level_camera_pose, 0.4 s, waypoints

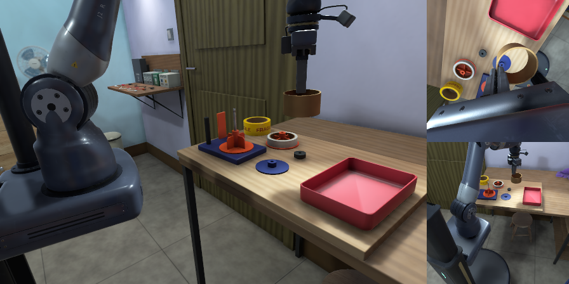R 195 106 619, 0 100 0, -25 0 -97, 4. Base. Camera 1134, -3 34 94, 100 8 0
R549527405500600500475500403004 B500500500

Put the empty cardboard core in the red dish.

R569539381500600500464500407005
